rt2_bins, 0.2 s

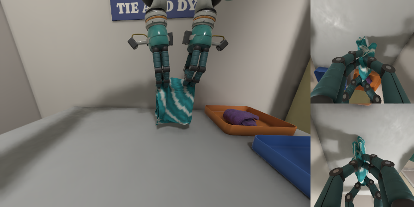R 544 -63 178, -2 16 -99, -99 -17 -1, 0, tips 0 -7 145, 12 6 146, -12 5 147. L 529 22 175, 1 -11 -99, 99 17 -1, 0, tips 0 10 146, 12 -5 148, -12 -6 148. Base. Head 6 17. Camera 196 9 207, 95 10 -29, 10 -99 0

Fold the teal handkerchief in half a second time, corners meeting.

0 128 128 118 128 128 128 255 128 128 128 128 128 128 128 128 128 128 128 118 129 127 128 255 128 128 128 128 128 128 128 128 128 128 128 128 128 128
